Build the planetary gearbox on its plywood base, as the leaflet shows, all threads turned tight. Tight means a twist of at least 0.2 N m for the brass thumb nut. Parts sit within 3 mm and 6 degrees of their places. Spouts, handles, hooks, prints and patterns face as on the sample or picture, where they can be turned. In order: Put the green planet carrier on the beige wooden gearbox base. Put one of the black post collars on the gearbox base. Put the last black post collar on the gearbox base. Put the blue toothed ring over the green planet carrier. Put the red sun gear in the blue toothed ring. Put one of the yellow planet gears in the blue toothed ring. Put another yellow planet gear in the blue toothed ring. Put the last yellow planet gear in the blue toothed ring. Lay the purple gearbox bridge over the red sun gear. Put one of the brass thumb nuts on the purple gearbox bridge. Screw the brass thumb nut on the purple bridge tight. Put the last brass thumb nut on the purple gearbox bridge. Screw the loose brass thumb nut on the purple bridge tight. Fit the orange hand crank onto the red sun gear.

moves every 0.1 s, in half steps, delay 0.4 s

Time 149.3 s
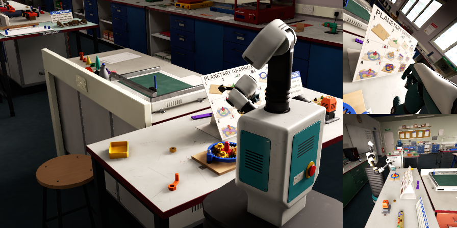C523 R581671675515595528520469593031t516517607i515581615m506544574r490541566l478539559e615680594

R535428560523492493500i500503499
R532432557523492493500r500500502
R532436551521494494500
R527444545518494496500
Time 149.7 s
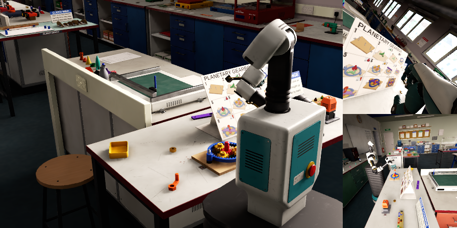C523 R589656689518588544511453588023t516521606i516572608m506544572r490541564l479539558e624669598

R522454537516496497500
R517464527514496496500
R508478513
hold
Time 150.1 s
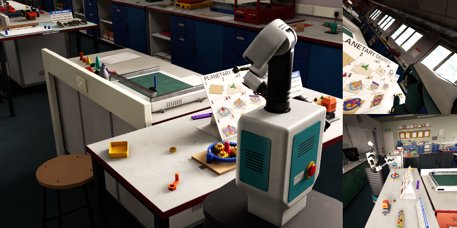C523 R596643701520579557505441580029t516517607i516577608m507544574r490540566l479539560e629662601

hold
hold
hold
hold
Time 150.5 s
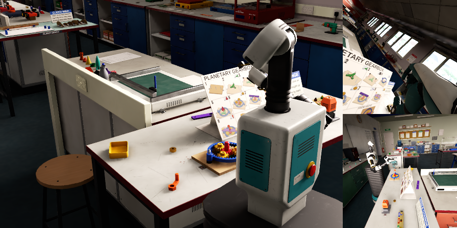C523 R599637706520575564501435576029t516517607i516577608m507544574r490540566l479539560e629660601

B500498506
B500493515
B500488527
B500484538
B500480547
B501476555
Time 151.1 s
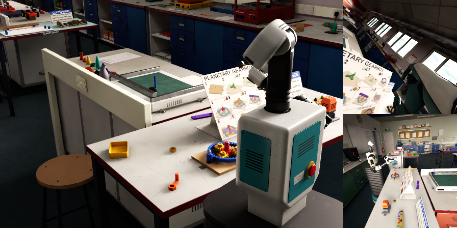C523 R596637707519574564500435576029t516517607i516577608m507544574r490540566l479539560e628660603

R497496497502500501500 B501472564
B501470571
B501468575
B502467578
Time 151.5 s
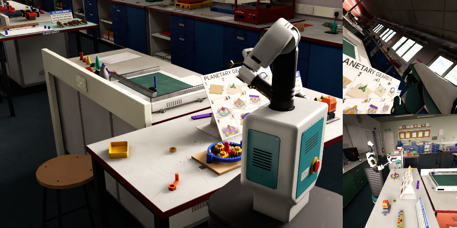C523 R578637715512575566492435576029t516517607i516577608m507544574r490540566l479539560e620660617

B502466580
B502466580
B502465580
B501467577
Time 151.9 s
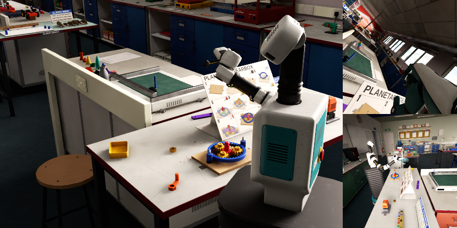C523 R541637722497574567476434572029t516517607i516577608m507544574r490540566l479539560e602660636

B501470571
B501472566
B501475558
B501479549
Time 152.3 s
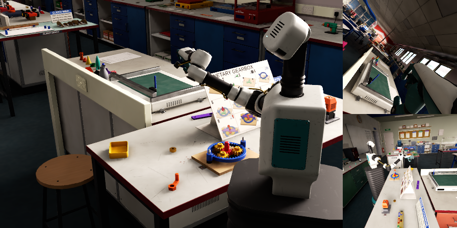C523 R498637721481574564460434564029t516517607i516577608m507544574r490540566l479539560e578660652

B500483540
B500487530
B500492519
hold
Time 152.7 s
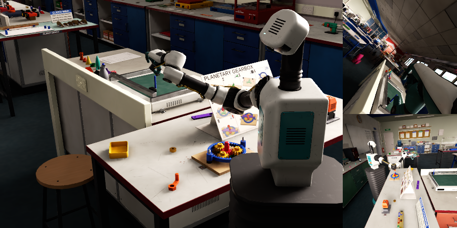C523 R463637713469574559448434555029t516517607i516577608m507544574r490540566l479539560e558660659

hold
hold
R503500499 B500500501
R501514503e503512503
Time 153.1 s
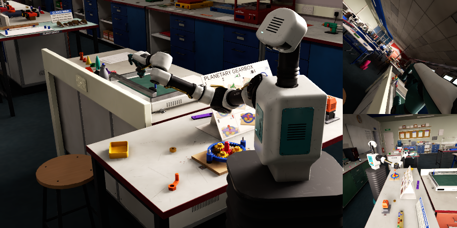C523 R452638708465574557445434551029t516517607i516577608m507544574r490540566l479539560e551660661

R499530502e501528503
R498546499e503542505
R501550496e508542507
R502550494e510542509
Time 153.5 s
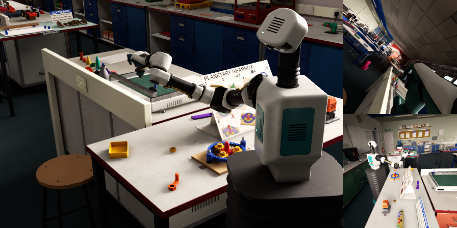C523 R452638708465574557445434551029t516517607i516577608m507544574r490540566l479539560e551661662

R501546496e508540509
R501540496500500500500e505536510
R501540496e507532511
R501536498e509528511
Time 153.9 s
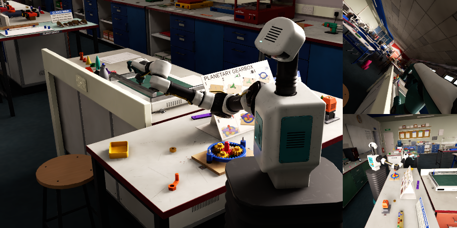C523 R452649708465574557445434551029t516517607i516577608m507544574r490540566l479539560e553670663

R503532499e510522514
R503526497e510518516
R503518497e508512513
R503500499e506502508
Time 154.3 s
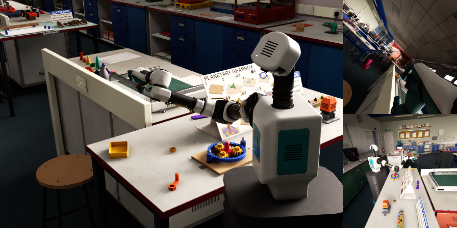C523 R452659708465574557444435551029t516517607i516577608m507544574r490540566l479539560e554677665

hold
hold
R501500496
hold
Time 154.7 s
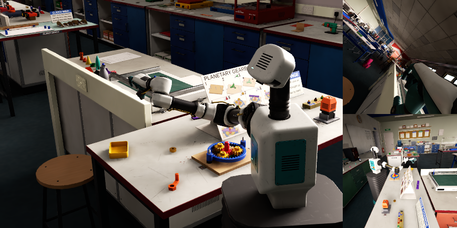C523 R452664708465574557444435551029t516517607i516577608m507544574r490540566l479539560e555680667

R504502501501502498500
R512508515499506496500
R522520528501512492500
R531530540501520485500
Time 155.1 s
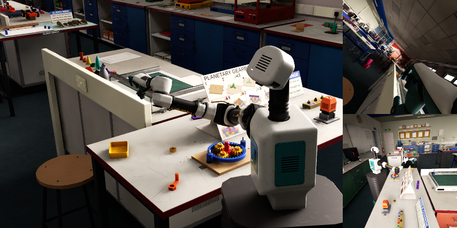C523 R452664708465574557444435551029t516517607i516577608m507544574r490540566l479539560e555680667

R539538549500524481500
R546546557497526478500
R555550562497528476500
R562552562497528476500
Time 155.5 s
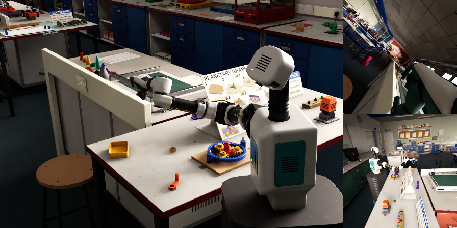C523 R456668714475576560445438556029t516517607i516577608m507544574r490540566l479539560e556680667

R562554561496526475500
R567552560494526475500
R569554559492524474500
R570552555492522474500
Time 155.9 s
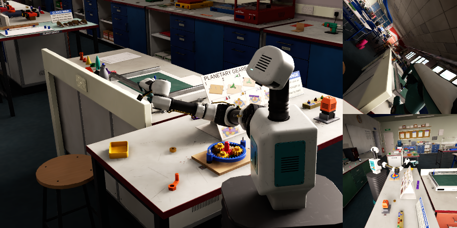C523 R468679727499580560448448568029t516517607i516577608m507544574r490540566l479539560e556681667

R573550554491522476500
R575550552491520476500
R578550551491518476500
R581548548489514477500
